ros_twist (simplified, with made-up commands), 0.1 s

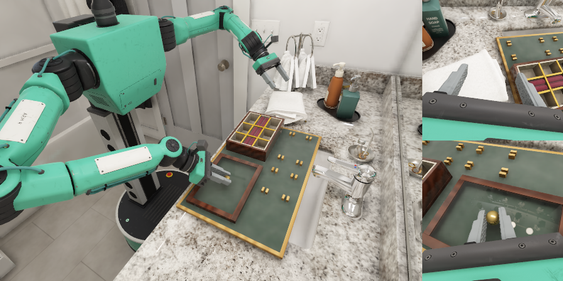R 587 -149 44, 70 40 -60, 50 -87 0, 21. L 598 325 169, 74 -27 -62, -34 -94 0, 82. Base. Camera 822 -574 599, -43 65 -63, 86 50 -7

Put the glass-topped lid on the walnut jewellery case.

right_twist: {linear: {x: 0.006, y: -0.003, z: 0.022}, angular: {x: 0.00, y: 0.00, z: 0.00}}
right_gripper: {position: 0.001}
left_twist: {linear: {x: 0.000, y: 0.000, z: 0.000}, angular: {x: 0.00, y: 0.00, z: 0.00}}
left_gripper: {position: 0.082}
cmd_vel: {linear: {x: 0.000, y: 0.000}, angular: {z: 0.00}}
